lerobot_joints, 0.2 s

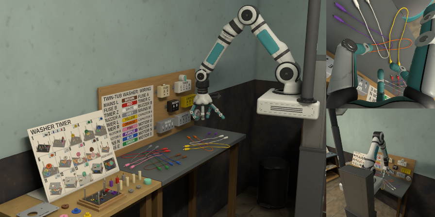R joints -2 30 118 -5 33 -67, 512 6 150, -2 -5 -100, 28 96 -6, 54, tips 0 -43 144, 112 -37 129, 18 25 134, -18 26 134, -112 -37 129. Torso joints 794. Base. Camera -255 2130 721, 42 -88 -22, -90 -43 0
{"j1.pos": -2.4, "j2.pos": 30.4, "j3.pos": 118.1, "j4.pos": -5.5, "j5.pos": 32.9, "j6.pos": -66.9, "grip.pos": 34, "thumb_x.pos": 0.0, "thumb_y.pos": -42.8, "thumb_z.pos": 144.3, "index_x.pos": 112.4, "index_y.pos": -36.9, "index_z.pos": 129.4, "middle_x.pos": 18.3, "middle_y.pos": 25.3, "middle_z.pos": 133.8, "ring_x.pos": -18.4, "ring_y.pos": 25.7, "ring_z.pos": 133.8, "little_x.pos": -112.4, "little_y.pos": -36.9, "little_z.pos": 129.4, "t1.pos": 794.4, "forward.pos": 0.0, "left.pos": 0.0, "turn_left.pos": 0.0}

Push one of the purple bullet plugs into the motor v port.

{"j1.pos": -7.2, "j2.pos": 37.6, "j3.pos": 113.5, "j4.pos": -6.3, "j5.pos": 30.2, "j6.pos": -58.2, "grip.pos": 28, "thumb_x.pos": 0.0, "thumb_y.pos": -31.8, "thumb_z.pos": 133.3, "index_x.pos": 112.4, "index_y.pos": -37.0, "index_z.pos": 129.3, "middle_x.pos": 17.1, "middle_y.pos": 23.7, "middle_z.pos": 132.9, "ring_x.pos": -16.4, "ring_y.pos": 22.7, "ring_z.pos": 132.8, "little_x.pos": -112.4, "little_y.pos": -37.0, "little_z.pos": 129.3, "t1.pos": 794.4, "forward.pos": 0.0, "left.pos": 0.0, "turn_left.pos": 0.0}
